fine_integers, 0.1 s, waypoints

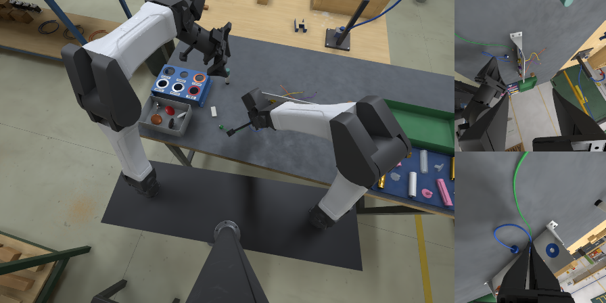R 421 -40 56, 65 -13 -75, 69 52 50, 2. L 501 94 238, 20 -77 -60, 96 4 27, 75. Camera 9 9 680, 36 6 -93, 16 -99 0
42108,-4001,5638,12383,21081,3040,168,50072,9375,23807,16778,15283,-5275,7500

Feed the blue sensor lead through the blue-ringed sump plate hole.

42013,-4053,5639,12280,21164,3068,0,49995,9277,23866,16769,15335,-5259,7500
